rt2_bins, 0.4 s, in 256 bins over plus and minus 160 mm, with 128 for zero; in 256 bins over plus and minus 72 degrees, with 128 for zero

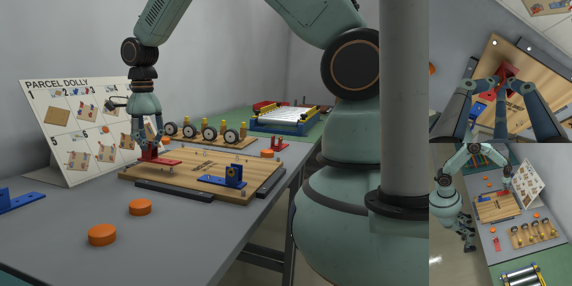R 495 -60 889, -5 0 -100, 0 -100 0, 0, tips 0 -9 144, 1 5 144, -8 6 144. Base. Camera -43 635 1114, 41 -88 -24, -90 -43 2

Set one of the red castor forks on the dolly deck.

0 129 128 125 122 126 132 172 128 128 128 128 128 128 128 128 128 128 128 128
